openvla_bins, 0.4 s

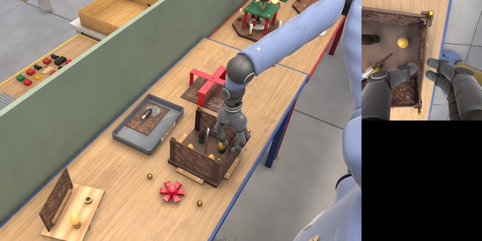R 190 90 1335, 6 73 68, 86 31 -41, 19, tips 0 -22 176, 15 20 178, -15 20 178. Base. Camera 1161, 2 -70 -72

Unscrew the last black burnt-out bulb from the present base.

117 83 103 129 132 134 56 128 128 128 128 128 128 128 128 128 128 128 128
